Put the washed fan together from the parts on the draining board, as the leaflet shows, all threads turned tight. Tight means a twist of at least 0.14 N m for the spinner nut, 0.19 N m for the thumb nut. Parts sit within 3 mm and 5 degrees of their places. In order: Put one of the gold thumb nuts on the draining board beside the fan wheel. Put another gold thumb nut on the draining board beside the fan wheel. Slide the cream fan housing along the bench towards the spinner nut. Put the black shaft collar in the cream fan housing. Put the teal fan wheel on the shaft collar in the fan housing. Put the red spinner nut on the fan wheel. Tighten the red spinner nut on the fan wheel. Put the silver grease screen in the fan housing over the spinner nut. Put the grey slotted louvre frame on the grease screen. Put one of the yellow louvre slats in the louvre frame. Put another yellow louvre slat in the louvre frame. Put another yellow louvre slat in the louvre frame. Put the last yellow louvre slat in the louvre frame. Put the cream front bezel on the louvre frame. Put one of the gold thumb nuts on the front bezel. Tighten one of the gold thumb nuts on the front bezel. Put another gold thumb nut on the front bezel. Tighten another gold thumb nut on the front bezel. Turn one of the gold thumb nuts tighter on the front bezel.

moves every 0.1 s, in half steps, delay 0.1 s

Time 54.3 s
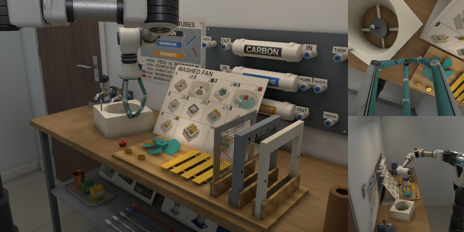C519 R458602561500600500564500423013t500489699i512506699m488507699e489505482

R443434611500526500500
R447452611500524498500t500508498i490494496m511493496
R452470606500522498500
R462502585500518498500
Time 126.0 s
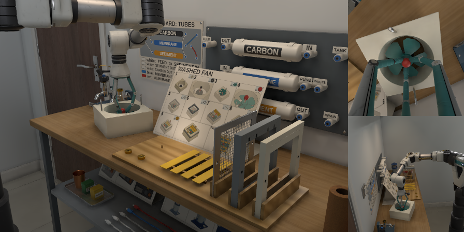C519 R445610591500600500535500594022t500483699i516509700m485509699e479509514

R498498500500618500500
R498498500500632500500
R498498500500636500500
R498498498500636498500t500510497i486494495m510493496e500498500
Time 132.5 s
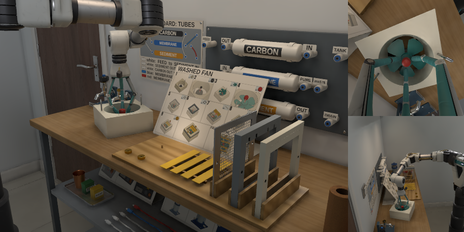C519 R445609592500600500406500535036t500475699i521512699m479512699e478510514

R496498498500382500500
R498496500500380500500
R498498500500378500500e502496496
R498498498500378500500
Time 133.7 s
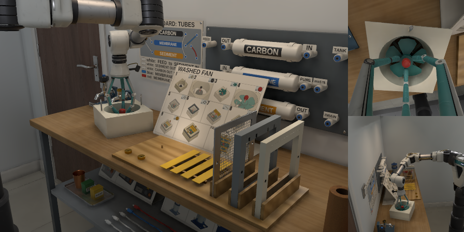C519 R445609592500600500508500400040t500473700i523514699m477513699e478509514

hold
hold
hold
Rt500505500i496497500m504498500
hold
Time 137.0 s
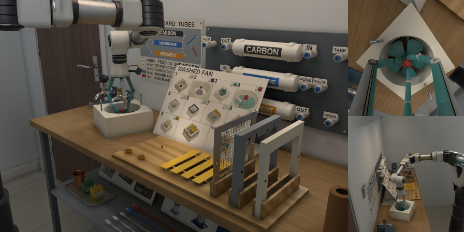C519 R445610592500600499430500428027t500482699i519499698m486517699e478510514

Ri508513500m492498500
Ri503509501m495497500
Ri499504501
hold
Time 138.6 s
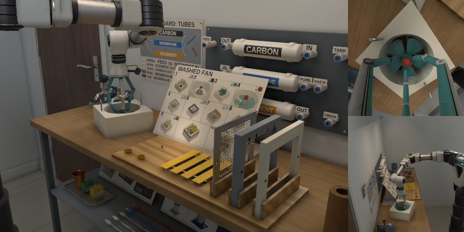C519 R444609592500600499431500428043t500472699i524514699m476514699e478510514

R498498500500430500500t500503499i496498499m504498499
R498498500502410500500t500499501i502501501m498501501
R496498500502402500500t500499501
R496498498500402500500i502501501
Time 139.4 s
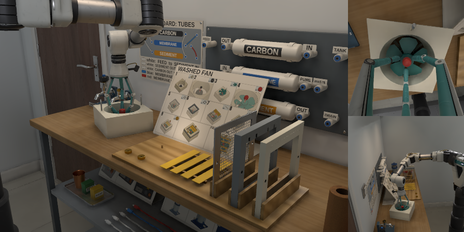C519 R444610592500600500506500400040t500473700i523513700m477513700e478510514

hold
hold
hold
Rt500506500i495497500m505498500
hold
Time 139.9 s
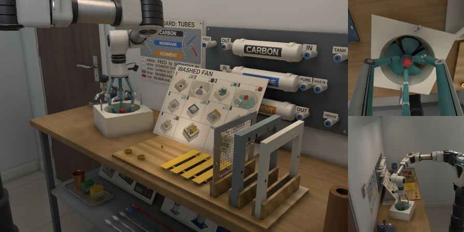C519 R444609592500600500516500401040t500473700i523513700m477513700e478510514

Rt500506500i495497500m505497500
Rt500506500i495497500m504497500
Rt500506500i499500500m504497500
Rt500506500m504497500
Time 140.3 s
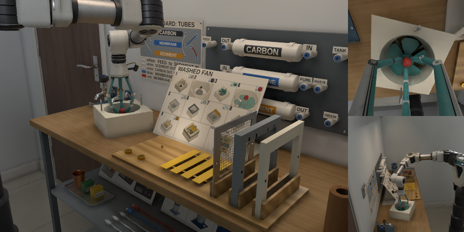C519 R444609592500600500516500401025t500483700i518510700m484509700e478510514

Rt500501500i500500499m505498500
Rt500503499i494496498m503498499
Rt500507497i488493496m508495496
Rt500509497i487493496m509494496
R498498498500518500500
R496496498500550498500m509495497
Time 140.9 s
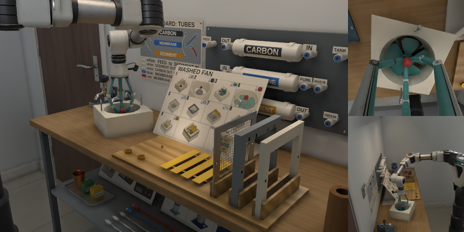C519 R444610592500600500515500401021t500485699i517510700m486508699e478510514

R496496498500580498500
R498496498500598500500i487495496e500496502
R498498498500604500500t500510497i483497496m508491497
R498498496500606500500t500511496i480499495m508489496
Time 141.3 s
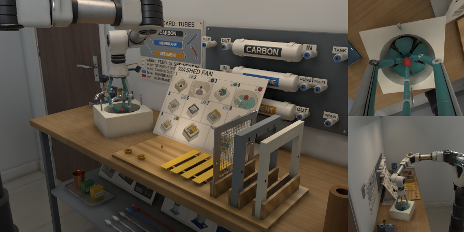C519 R444609592500600500472500404022t500485699i520505699m488511699e478510514

R496498496500588500500t500512496i480502495m509485495
R494496497500556500500i479507495m508482494
Ri479508496m505479495
Rt501509497i478508495m510484494
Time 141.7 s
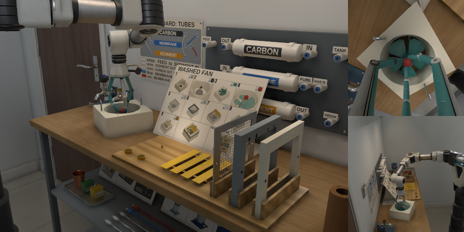C519 R444610592500600500432500426019t500487699i520501699m487507699e478509514

hold
Rt501506498m512499496
Rm511504498
Rt501505499i479504495
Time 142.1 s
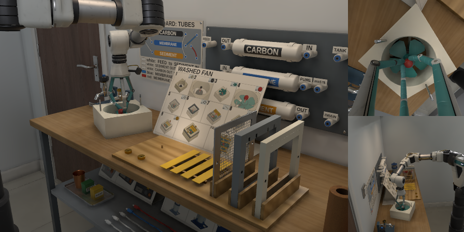C519 R445609592500600500431500428015t500490698i518505699m487497697e478509514

Rt501504499m512504498
Rt501503499m513503497
R490498495t500502499i488499497m508501498
Rt500501500i497500500m502500500
Rt500499500i500501500m499500500
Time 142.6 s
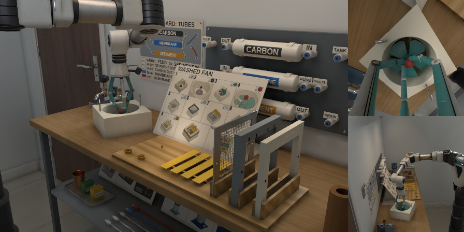C519 R445609592500600500431500428015t500490698i518505700m487499698e478509514

Rt500499500i501502500m499501500
Rt500499500m498502500
Rt500498500i501503500m498503500
Rt500491500i504507500m494508501
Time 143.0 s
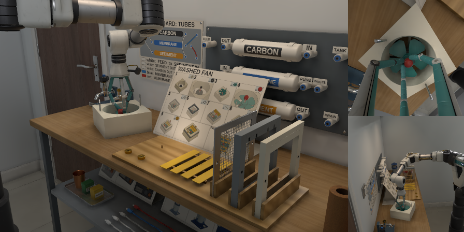C519 R444609592500600500431500428020t500487699i521505700m485499698e478509514

R496498498500500500500t500483500i508511499m490513501
Rt500486500i506509499m492511501
R498498500t500494501i501503500m496507501
Ri497499501
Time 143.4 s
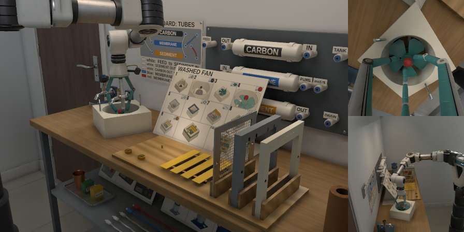C519 R444609592500600500431500428046t500471699i528516699m476512699e478509514

Ri497498500
Ri498499500m500501500
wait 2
R496498498
R494498495
R493498491
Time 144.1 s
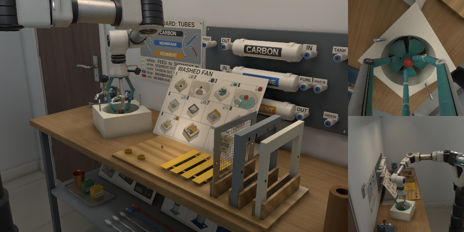C519 R444609592500600500431500428044t500472700i525514700m475514699e478509514

R491498489
R491498489
R493498491
hold
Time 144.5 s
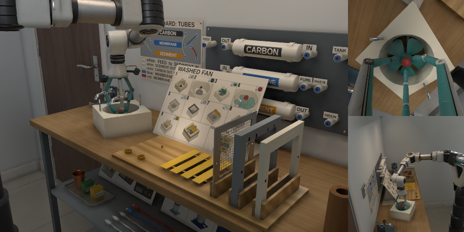C519 R443610590500600500431500428044t500472700i525514700m475514699e479509514

hold
R496496498
hold
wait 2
R498498500500494500500t500503499i496498499m503498499
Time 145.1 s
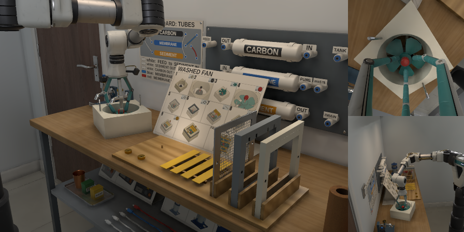C519 R443609590500600500431500428044t500472700i525514700m475514699e479509513

R498498500500484500500t500507498i491495498m509495498
R498498498500456500500t500502500i497499500m502499500
R496498498500428500500t500498501i503502501m498501501
R496498498500408500500
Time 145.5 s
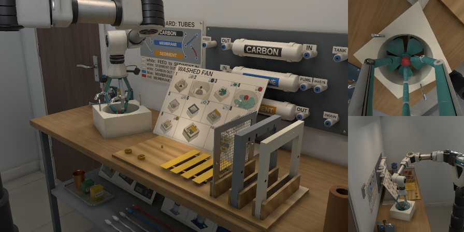C519 R443609590500600500442500419033t500476699i519511699m480511699e479509513

R496498500500400500500
R498498500500398500500m499501500
R498496500500402500500
R498496500500430498500
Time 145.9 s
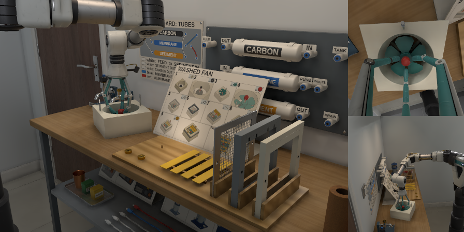C519 R443610590500600500495500400040t500473699i523514700m477513699e479510513

R496496498500462498500e500496500
hold
R496498500500496500500
R498498500
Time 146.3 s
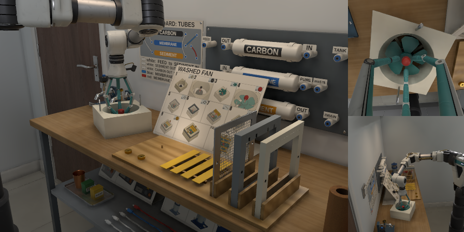C519 R443609590500600500519500402041t500473699i523514700m477513699e479509514

hold
hold
Rt500505500i496497500m504498500
hold
Rt500505500i495497500m504498500
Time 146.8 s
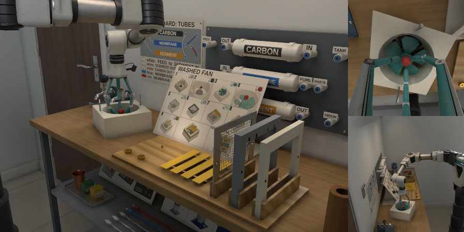C519 R443609590500600500519500402039t500475700i523513700m478513699e479509514

Rt500505500i495498500m504498500
Rt500505500i495498500m504498500
Rt500505500i499500500m504497500
Rt500500499m504497500
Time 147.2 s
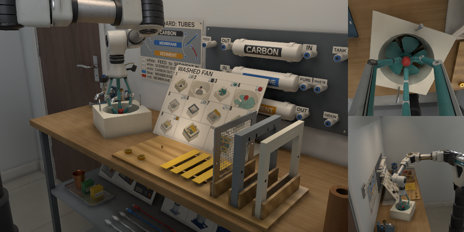C519 R443609590500600500519500402027t500481700i517510700m483510699e479509514

Rt500499499m504498500
Rm504498500
Rm501500500
Rt500504499i494496498m505497498
Rt500506498i491494497m507496497
R498498498500518500500t500505499i493496498m506497498
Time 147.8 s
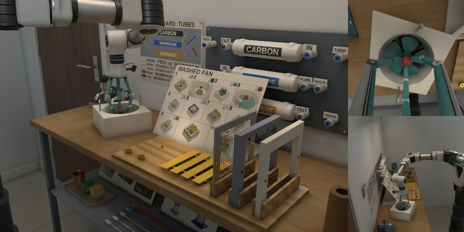C519 R443609590500600500519500402024t500480699i518510700m487507699e479509514

R498498498500552500500t500505499i492496498m507497498
R498498498500582500500t500506499i490495497m508496497
R498498498500598500500t500507498i488496496m508495497
R498498498500604498500t500509498i485498496m507492497e502498496
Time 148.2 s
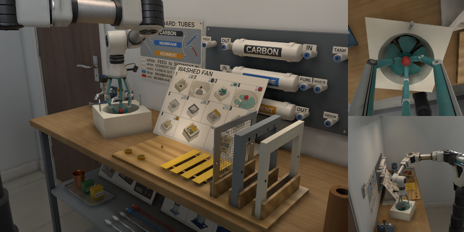C519 R442610590500600500496500400022t500481699i519507700m489508699e479510513

R498498498500606498500t500511496i482500495m507490496
R496496498500588498500t500510497i488499497m505489497
R498496498500556500500i490496497m505487496
R498496498t500512496i488496496m504484496
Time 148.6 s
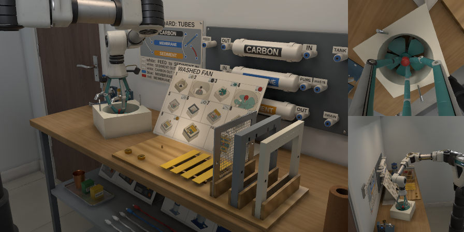C519 R443610590500600500447500415020t500480699i514509699m492510698e479510513

Ri486498496m502483496
Ri486499496
Ri486500496m502483496
Rt500510497i490500497m502488497
Rt500503499i497500499m501496499
Rt500499500i501500500m499500500
Rt500499500i501501500m498500500
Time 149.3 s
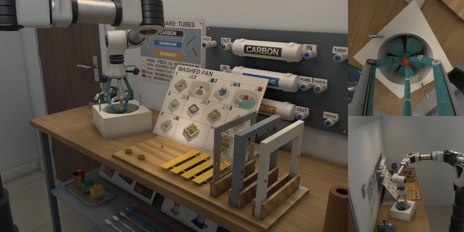C519 R442610590500600500434500425022t500479699i517507699m493511698e479510513

Rt500499500i502501500m498500500
Rt500498500m498500500
Rt500495500i505503500m493502500
Rt500493500i506505500m485504500
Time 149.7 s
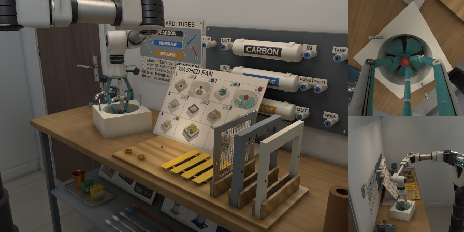C519 R443609590500600500433500426027t500476699i518508699m490512699e479510513

Rt500496500m487503500
Rt500500501i502503500m492501501
Rt500502500m498499501
hold
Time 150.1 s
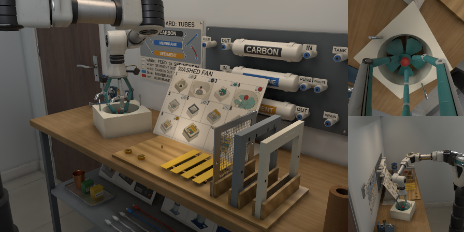C519 R443609590500600500433500426044t500470700i524513699m476515699e479510513

hold
R498498500i500501500
R500498500
R502498500
R502498500
R502498500
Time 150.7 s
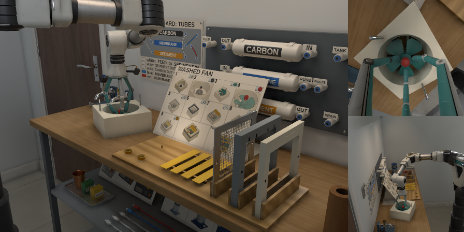C519 R443610590500600500433500426043t500472699i524514699m476514700e479510513

R502498500
hold
hold
hold
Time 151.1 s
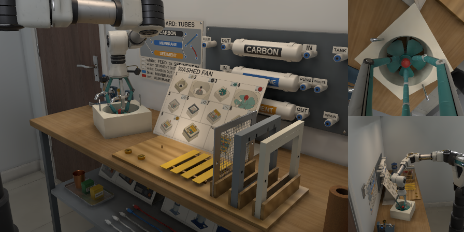C519 R444610590500600500433500426043t500472699i524514699m476514700e479510513

R496496498500494500500t500501500i499499500m501499500
R496496498500484500500t500504499i495497499m505496498
R496496500500458500500t500501500i499499500m501499500
R498498500500432500500
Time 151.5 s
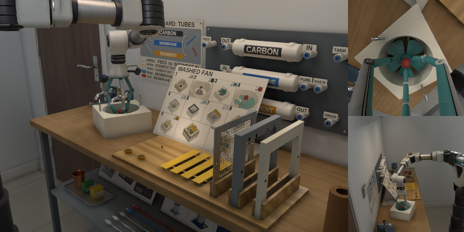C519 R444610590500600500436500424039t500473699i522513699m477513699e479510513

R498498500500414500500i502501501
R498498498500406500500e500498500
R498498498500404500500
R496496500500408500500
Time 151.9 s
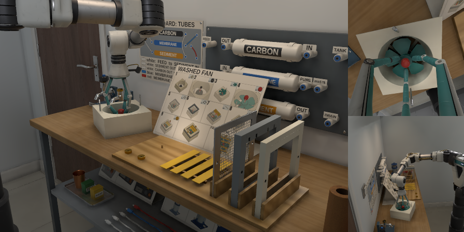C519 R444610590500600500481500402040t500473699i523513699m477513699e479510513

R496498500500434500500
hold
hold
hold
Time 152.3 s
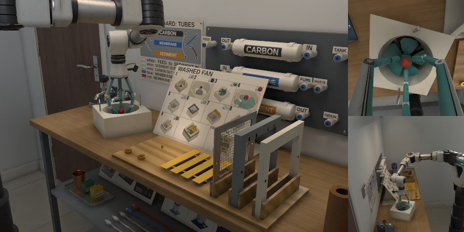C519 R444610590500600499516499401040t500473699i523513700m477513699e479509513

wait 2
Rt500504500i496498500m504498500
hold
Rt500504500i496497500m504498500
Rt500504500i496497500m504498500
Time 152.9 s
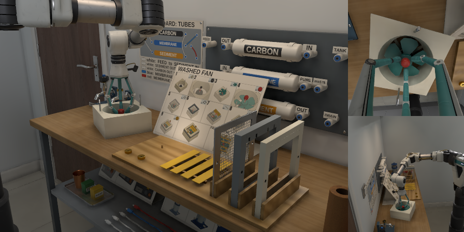C519 R444610590500600499517500401032t500477699i520511699m481511699e479510513

Rt500504500i496498500m504498500
Rt500504500i496498500m504498500
Rt500499500i496498500m500499500
Rt500499500i496498500
Rt500503499i498499499m503498499
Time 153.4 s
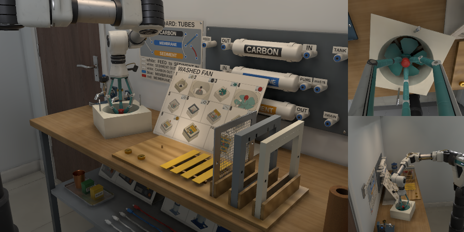C519 R444610590500600499517499401026t500479700i514508700m483510700e479510513

Rt500508498i493496497m509495497
Ri493496497m510495497
Rt500508498i491495497m511494497
R498496498500518500500i490494497
R498496498500550498500
R498496498500580498500m510494496
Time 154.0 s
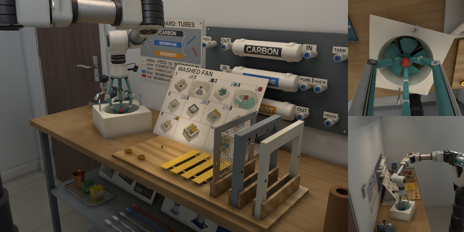C519 R444610590500600499511499401023t500481699i514507699m484509700e479510513

R498498498500598498500i490496496
R496498500502604500500i489499496m509491496e502496496
R496496500502606500500i488502497m507489497
R496496500500588500500t500507498i487504497m506486496
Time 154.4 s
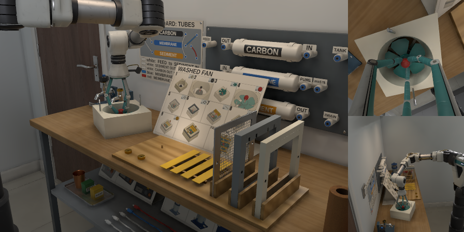C519 R444610590500600500465500406021t500482699i515503699m487513699e479510513

R496496500500556500500t500508498i485506497m506481496
Rt500509497i485506496m506479495
Rt500510497i489498497m506479495
Rt500511497
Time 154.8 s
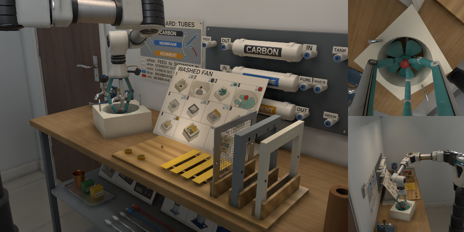C519 R444610589500600500432500427019t500482699i510508698m489514699e479509513

Ri490498497
Rt500508497i492499497m507490496
Rt500503499i497500499m501495499
Rt500499500i501500500m499500500
Rt500498500i501500500m498499500
Rt500498500i501501500m497499500
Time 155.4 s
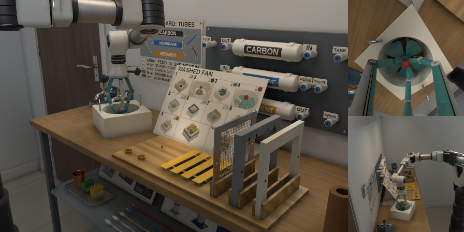C519 R444610590500600500431500428022t500482699i512508699m490516699e479509513

Rt500497500i501501500m497500500
Rt500494500i505503499m493501500
Rt500492500i511506500m488500500
Rm491499500
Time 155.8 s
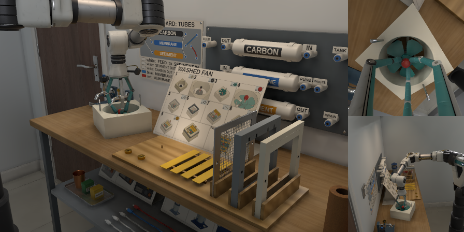C519 R444609590500600500431500427029t500478699i515510699m485517699e479509513

Ri505503501m495498501
Rt500500501
Ri500499500m499499500
hold
hold
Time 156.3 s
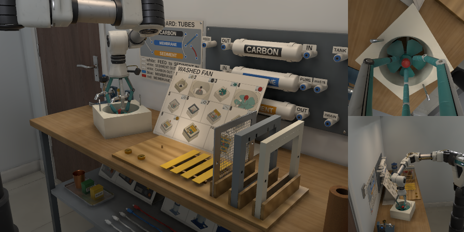C519 R444610590500600500431500427043t500472700i524514699m476515699e479509513

R496498500
hold
R494498503
hold
R494496503
R496496502
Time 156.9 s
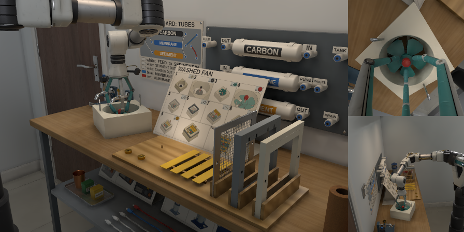C519 R443610591500600500431500427043t500472700i524514699m475515699e479509514

R496496502
hold
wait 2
R498498498500494500500t500501500i499500500m501499500
R498498498500484500500t500505499i495497499m505497499
